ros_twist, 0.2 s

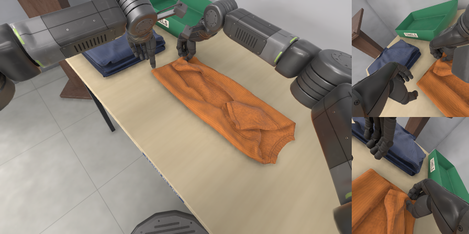R 712 -146 15, -2 1 -100, 87 49 -1, 8, tips 17 42 119, 21 63 123, 4 68 123, -13 69 122, -28 70 110. L 643 -12 74, -3 -11 -99, -99 -14 5, 35, tips 15 -22 125, 21 -72 125, 4 -72 125, -13 -73 122, -27 -75 109. Base. Head -9 46. Camera 161 -13 442, 55 -10 -83, -15 -99 3

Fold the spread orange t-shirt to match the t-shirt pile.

right_twist: {linear: {x: -0.003, y: -0.005, z: 0.000}, angular: {x: 0.00, y: 0.00, z: 0.00}}
right_gripper: {position: 0.005}
right_thumb: {thumb_x: -0.001, thumb_y: -0.009, thumb_z: 0.010}
right_index: {index_x: 0.000, index_y: 0.000, index_z: 0.000}
right_middle: {middle_x: 0.001, middle_y: -0.008, middle_z: 0.000}
right_ring: {ring_x: 0.000, ring_y: -0.014, ring_z: 0.000}
right_little: {little_x: 0.000, little_y: -0.015, little_z: 0.000}
left_twist: {linear: {x: 0.000, y: 0.000, z: 0.000}, angular: {x: 0.00, y: 0.00, z: 0.00}}
left_gripper: {position: 0.035}
left_thumb: {thumb_x: 0.000, thumb_y: 0.000, thumb_z: 0.000}
left_index: {index_x: 0.000, index_y: 0.000, index_z: 0.000}
left_middle: {middle_x: 0.000, middle_y: 0.000, middle_z: 0.000}
left_ring: {ring_x: 0.000, ring_y: 0.000, ring_z: 0.000}
left_little: {little_x: 0.000, little_y: 0.000, little_z: 0.000}
cmd_vel: {linear: {x: 0.000, y: 0.000}, angular: {z: 0.00}}
head: {pan: 0.00, tilt: 0.00}
